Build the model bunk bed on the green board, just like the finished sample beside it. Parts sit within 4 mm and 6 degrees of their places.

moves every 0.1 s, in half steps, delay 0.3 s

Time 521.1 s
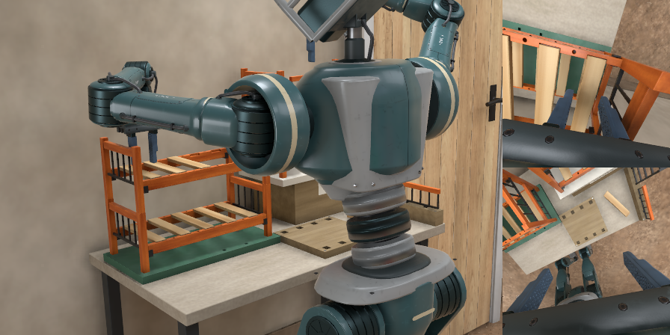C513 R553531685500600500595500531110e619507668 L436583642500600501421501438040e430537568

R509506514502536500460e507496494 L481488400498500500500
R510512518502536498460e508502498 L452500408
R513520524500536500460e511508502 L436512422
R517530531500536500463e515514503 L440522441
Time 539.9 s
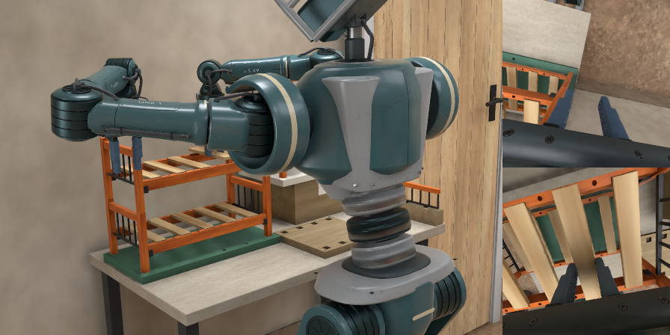C513 R473590680500600501579500561029e548535670 L428583608500600500421500438040e424538534

R500510500500500498500
R500514500
R500514500
R500512500
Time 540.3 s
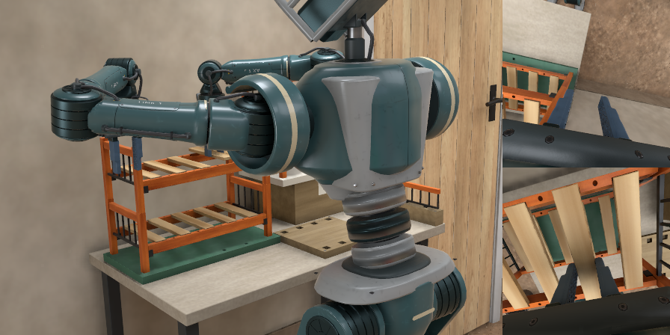C513 R473591680500600501579499561029e547535670 L428583608500600500421500438040e424538534

R500512500
hold
hold
hold
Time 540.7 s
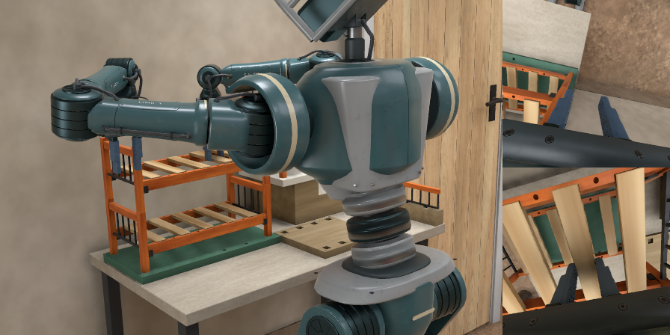C513 R473594680501600501579499561029e547537670 L428583608500600500421500438040e424538534

R500502500500500500511
hold
hold
R500500500
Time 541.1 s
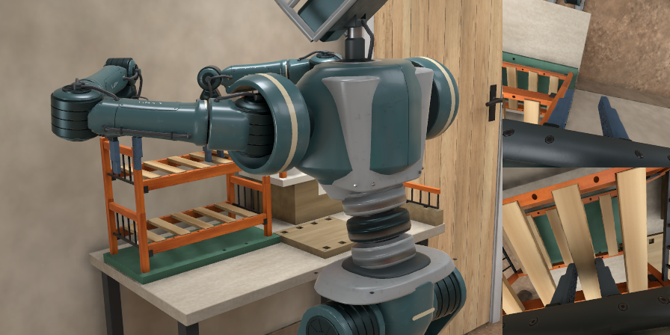C513 R473594680500600501579499561034e547537670 L428583608500600500421500438040e424538534

R500496500
R502474500
R507448503500502500500
R531432510500514500500
R557428517500526500490
